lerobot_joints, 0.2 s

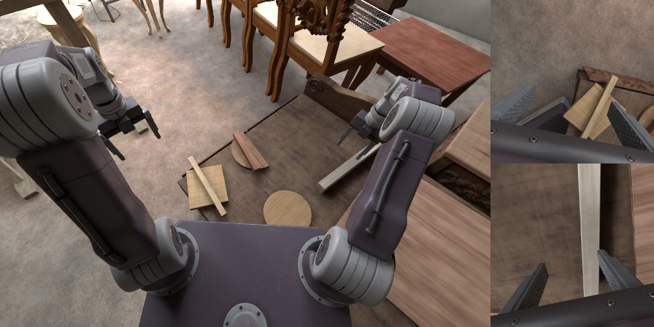R joints 26 58 61 6 68 13, 490 -367 506, -7 15 -99, -67 -74 -7, 75. L joints 28 18 102 0 60 18, 374 350 639, 0 0 -100, 71 -70 0, 110. Torso joints 268. Camera 9 4 1165, 51 3 -86, 5 -100 0
{"right_j1.pos": 26.1, "right_j2.pos": 58.1, "right_j3.pos": 60.9, "right_j4.pos": 6.4, "right_j5.pos": 68.2, "right_j6.pos": 12.9, "right_grip.pos": 68, "left_j1.pos": 27.5, "left_j2.pos": 17.6, "left_j3.pos": 102.4, "left_j4.pos": 0.0, "left_j5.pos": 59.9, "left_j6.pos": 17.7, "left_grip.pos": 100, "t1.pos": 268.3}

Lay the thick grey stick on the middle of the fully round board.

{"right_j1.pos": 29.3, "right_j2.pos": 66.2, "right_j3.pos": 47.9, "right_j4.pos": 4.2, "right_j5.pos": 74.8, "right_j6.pos": 17.9, "right_grip.pos": 68, "left_j1.pos": 27.4, "left_j2.pos": 17.6, "left_j3.pos": 102.4, "left_j4.pos": -0.1, "left_j5.pos": 60.0, "left_j6.pos": 17.8, "left_grip.pos": 100, "t1.pos": 268.3}
